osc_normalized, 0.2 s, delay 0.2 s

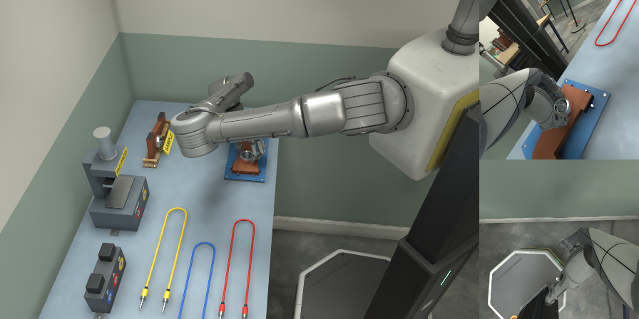R 82 -329 632, -5 72 -69, 26 -66 -70, 104, tips 9 -10 133, 25 112 135, 6 113 135, -11 113 131. L 471 250 868, 0 0 -100, 94 33 0, 37, tips 14 -23 134, 25 -77 135, 6 -77 135, -11 -72 131. Base. Camera -371 835 1904, 58 -38 -72, -55 -83 0

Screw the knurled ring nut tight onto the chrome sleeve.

[0.000, 0.000, 0.000, 0.000, 0.000, 0.000, -1.00, 0.000, 0.000, 0.000, 0.000, 0.000, 0.000, 0.000, 0.000, 0.000, 0.000, 0.000, 0.000, -0.003, -0.003, 0.002, 0.004, 0.003, 0.569, 0.21, -0.001, 0.009, 0.001, 0.001, -0.012, 0.000, -0.001, -0.011, 0.000, 0.000, -0.015, 0.000, 0.000, 0.000, 0.000]
